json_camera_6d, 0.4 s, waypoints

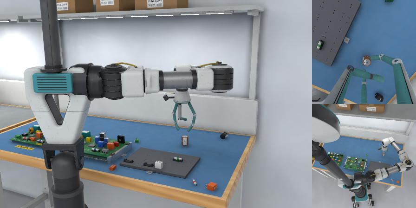R 132 130 1547, 2 97 25, 43 -23 87, 64, tips 0 53 154, 27 16 200, -27 15 200. Base. Camera 599, -2 -97 -25
{"arm": {"position": [0.132, 0.130, 1.547], "rotation": [-0.904, -0.086, 0.418, 0.426, -0.231, 0.875], "gripper": 0.064, "thumb": [0.000, 0.053, 0.154], "index": [0.027, 0.016, 0.200], "middle": [-0.027, 0.015, 0.200]}, "base": [0.000, 0.000, 0.000]}

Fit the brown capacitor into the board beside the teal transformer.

{"arm": {"position": [0.143, 0.169, 1.558], "rotation": [-0.904, -0.086, 0.418, 0.426, -0.230, 0.875], "gripper": 0.064, "thumb": [0.000, 0.053, 0.154], "index": [0.027, 0.016, 0.199], "middle": [-0.027, 0.016, 0.199]}, "base": [0.000, 0.000, 0.000]}
